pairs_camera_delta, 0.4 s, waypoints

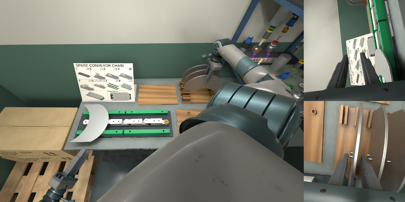R 391 -159 928, 0 58 82, 0 -82 58, 30. L -342 260 662, 41 -76 51, 1 57 82, 30. Base. Head -43 54. Camera 852, 0 -58 -81

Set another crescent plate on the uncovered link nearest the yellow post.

R: position x=+0 y=-1 z=+0 rotation rx=+0.1 ry=+0.0 rz=+0.0 grip=-30 | L: position x=+0 y=+0 z=+0 | base forward=+0 left=+0 turn_left=+0.0
